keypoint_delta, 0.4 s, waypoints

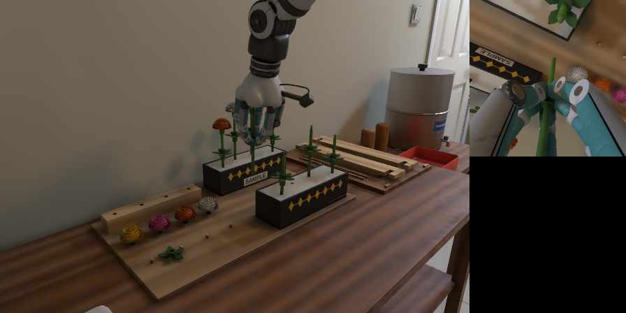R 39 240 778, -12 97 22, -98 -8 -18, 8, tips 0 -11 147, 11 -4 147, 8 10 147, -8 10 147, -11 -4 146. Base. Camera 441, -1 34 94, 100 2 0

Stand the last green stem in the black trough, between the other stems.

R579510517502501495517503502t500513492i483506489m488485489r511486490l514505491 B500500500
